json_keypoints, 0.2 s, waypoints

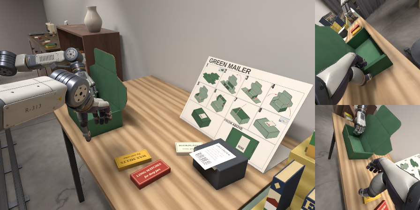R 417 -321 925, 6 5 -100, 72 69 8, 70, tips 15 5 124, 21 89 125, 4 89 125, -13 90 122, -27 90 109. L 531 55 849, 0 -1 -100, 5 100 -1, 6, tips 15 -38 123, 21 -59 124, 4 -59 124, -12 -59 120, -27 -60 109. Base. Camera 209 -900 1293, 56 70 -44, 78 -63 0
{"right": {"points": [409.5, -327.1, 1045.0, 384.5, -351.6, 921.7, 449.0, -289.6, 929.0], "thumb": [14.9, 4.7, 124.4], "index": [21.3, 89.4, 125.0], "middle": [4.2, 89.5, 125.5], "ring": [-12.8, 89.8, 121.5], "little": [-27.1, 90.1, 108.9]}, "left": {"points": [530.4, 56.3, 969.2, 531.6, 68.2, 849.0, 530.2, 41.9, 849.3], "thumb": [15.0, -37.8, 123.1], "index": [20.9, -59.0, 124.2], "middle": [3.9, -59.1, 123.9], "ring": [-12.5, -59.3, 120.5], "little": [-27.1, -59.6, 108.9]}, "base": [0.0, 0.0, 0.000]}

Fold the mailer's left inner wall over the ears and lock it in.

{"right": {"points": [410.3, -326.9, 1044.7, 385.1, -351.5, 921.5, 449.7, -289.3, 928.7], "thumb": [14.9, 4.4, 124.3], "index": [21.2, 89.0, 124.9], "middle": [3.8, 89.6, 125.4], "little": [-27.7, 91.5, 108.4]}, "left": {"points": [531.3, 57.7, 969.2, 532.1, 72.2, 849.1, 530.5, 42.5, 849.2], "thumb": [15.0, -36.8, 123.1], "index": [20.9, -60.0, 124.2], "middle": [3.9, -60.1, 123.9], "ring": [-12.5, -60.3, 120.5], "little": [-27.1, -61.6, 108.9]}}
